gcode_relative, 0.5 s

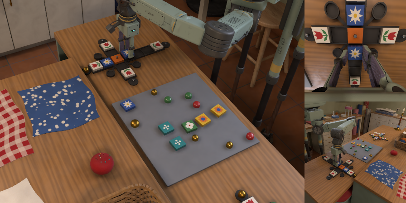R 594 -266 42, 0 0 -100, -26 -97 0, 39. Camera 1446 625 1054, -52 -45 -73, -70 72 5

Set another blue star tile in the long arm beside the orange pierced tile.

G91 G1 X1.4 Y-0.3 Z-8.5 A-0.5 B0.0 C-0.5 S29.8
